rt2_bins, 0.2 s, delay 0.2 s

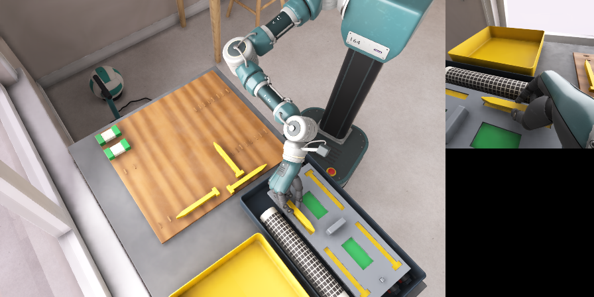R 638 103 76, 20 57 -79, 95 -30 2, 2, tips 15 35 124, 16 59 125, 7 45 63, -10 42 56, -22 41 51. Base. Camera 1013 169 1005, -38 -32 -87, -60 80 -3

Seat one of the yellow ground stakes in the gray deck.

0 128 128 125 128 128 128 255 128 128 128 128 128 128 128 128 128 128 128 128 128 128 128 128 128 128
